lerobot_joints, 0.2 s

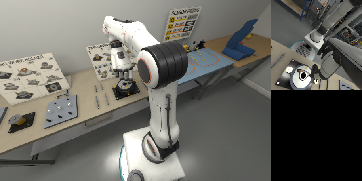R joints -13 15 84 -65 158 118, 463 85 1048, 2 0 -100, -99 -13 -2, 30, tips 23 30 156, 23 102 158, 9 62 105, -14 58 90, -30 56 81. Torso joints 418. Base. Camera 14 138 1478, 60 -15 -78, -24 -97 0
{"j1.pos": -13.1, "j2.pos": 15.0, "j3.pos": 84.3, "j4.pos": -65.0, "j5.pos": 157.7, "j6.pos": 117.8, "grip.pos": 22, "thumb_x.pos": 23.1, "thumb_y.pos": 30.4, "thumb_z.pos": 156.1, "index_x.pos": 22.9, "index_y.pos": 102.2, "index_z.pos": 158.0, "middle_x.pos": 9.0, "middle_y.pos": 61.9, "middle_z.pos": 104.8, "ring_x.pos": -14.4, "ring_y.pos": 58.5, "ring_z.pos": 89.9, "little_x.pos": -30.4, "little_y.pos": 56.2, "little_z.pos": 80.5, "t1.pos": 417.9, "forward.pos": 0.0, "left.pos": 0.0, "turn_left.pos": 0.0}

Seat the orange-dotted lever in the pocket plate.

{"j1.pos": -13.2, "j2.pos": 15.5, "j3.pos": 84.1, "j4.pos": -66.4, "j5.pos": 159.3, "j6.pos": 116.6, "grip.pos": 22, "thumb_x.pos": 23.2, "thumb_y.pos": 30.4, "thumb_z.pos": 156.1, "index_x.pos": 22.7, "index_y.pos": 102.0, "index_z.pos": 158.0, "middle_x.pos": 9.0, "middle_y.pos": 61.7, "middle_z.pos": 105.2, "ring_x.pos": -14.4, "ring_y.pos": 58.5, "ring_z.pos": 92.9, "little_x.pos": -30.4, "little_y.pos": 56.2, "little_z.pos": 82.5, "t1.pos": 417.8, "forward.pos": -0.1, "left.pos": 0.1, "turn_left.pos": 0.0}
